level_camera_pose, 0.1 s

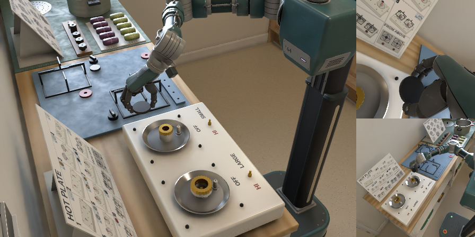R -129 758 958, 1 100 1, -97 1 -23, 52, tips 15 13 124, 24 79 125, 6 80 125, -10 43 56, -22 42 51. Base. Camera 1767, -1 65 76, 100 2 0
R468690489501600501403501477052t500500500i500500500m500500500r500500500l500500500 B500500500

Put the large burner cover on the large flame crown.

R475689476501600501407501462037t501515499i499492499m500493498l501499501
